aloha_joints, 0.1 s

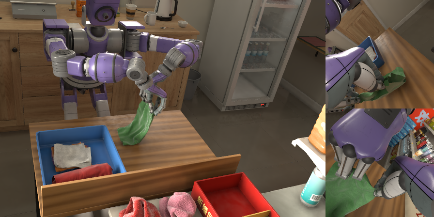R joints 128 7 -84 69 106 -63 -30, 551 145 176, 8 0 -100, 1 100 0, 0, tips 15 40 125, 19 53 126, 4 49 126, -13 47 122. L joints 130 62 -85 112 118 -68 -45, 460 147 177, 10 -1 -99, 1 100 -1, 0, tips 12 -37 125, 17 -50 125, 4 -52 126, -12 -47 122. Torso joints 334. Base. Camera 1634 -404 927, -75 41 -52, 39 91 16
[2.264, 1.077, -1.480, 1.946, 2.062, -1.180, -0.780, 0.00, 0.012, -0.037, 0.125, 0.017, -0.050, 0.125, 0.004, -0.052, 0.126, -0.012, -0.047, 0.122, 2.236, 0.117, -1.467, 1.210, 1.850, -1.102, -0.527, 0.00, 0.015, 0.040, 0.125, 0.019, 0.053, 0.126, 0.004, 0.049, 0.126, -0.013, 0.047, 0.122, 0.334, 0.000, 0.000, 0.000]

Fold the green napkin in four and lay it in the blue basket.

[2.229, 1.123, -1.487, 1.954, 2.042, -1.173, -0.826, 0.00, 0.017, -0.063, 0.115, 0.019, -0.036, 0.120, 0.005, -0.044, 0.122, -0.012, -0.047, 0.122, 2.212, 0.071, -1.485, 1.177, 1.831, -1.068, -0.526, 0.00, 0.017, 0.063, 0.116, 0.019, 0.038, 0.121, 0.005, 0.041, 0.122, -0.013, 0.047, 0.121, 0.335, 0.000, 0.000, 0.000]
